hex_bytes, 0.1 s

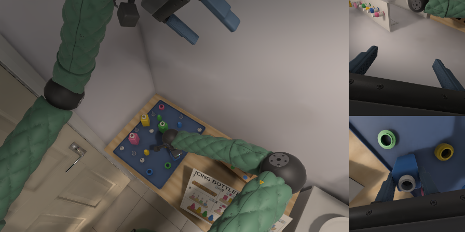R -69 1097 382, 0 100 0, -50 0 87, 43. L 48 256 322, 72 67 -18, -48 68 55, 110. Base. Camera 1169, -5 87 49, 100 6 0

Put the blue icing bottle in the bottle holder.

7FF80178E800800800B377FD804800800800800000800800800
